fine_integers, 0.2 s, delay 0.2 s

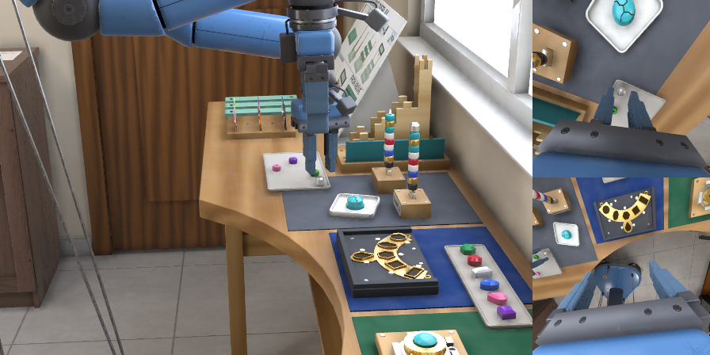R 566 -2 228, 1 1 -100, 28 -96 0, 94. L 513 292 45, 0 0 -100, -85 -53 0, 27. Base. Camera 804 -1115 553, -25 90 -35, 97 26 -3
56636,-198,22756,-31033,-4410,-250,9400,51320,29151,4531,-27468,15241,-26,2725,0,0,0

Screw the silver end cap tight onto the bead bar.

56635,-182,22754,-31037,-4405,-254,9400,51304,29266,2124,-27502,15262,92,2725,0,1,-1
